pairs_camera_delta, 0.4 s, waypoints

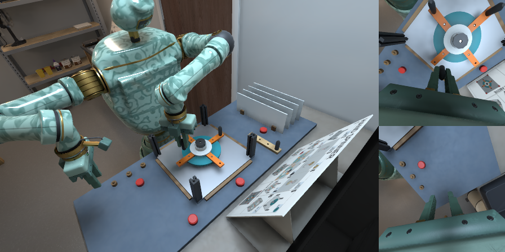R -276 157 574, 14 75 65, 31 59 -75, 30. L -22 62 682, 14 75 65, 94 11 -33, 14. Base. Camera 1452, -13 -75 -65

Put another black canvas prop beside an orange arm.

R: position x=+0 y=+0 z=+0 | L: position x=-20 y=+44 z=+29 rotation rx=+0.1 ry=+2.4 rz=+2.6 grip=-14
